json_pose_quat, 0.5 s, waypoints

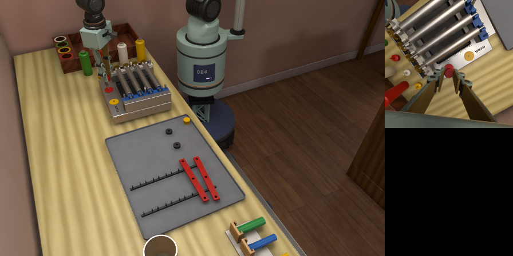R 406 -498 137, 0 1 -100, 92 -40 0, 28. Base. Camera 1701 -249 980, -73 8 -68, 11 99 0
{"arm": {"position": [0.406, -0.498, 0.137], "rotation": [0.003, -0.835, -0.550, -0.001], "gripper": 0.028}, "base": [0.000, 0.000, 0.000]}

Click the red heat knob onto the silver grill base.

{"arm": {"position": [0.406, -0.497, 0.096], "rotation": [0.000, -0.835, -0.550, -0.001], "gripper": 0.000}}
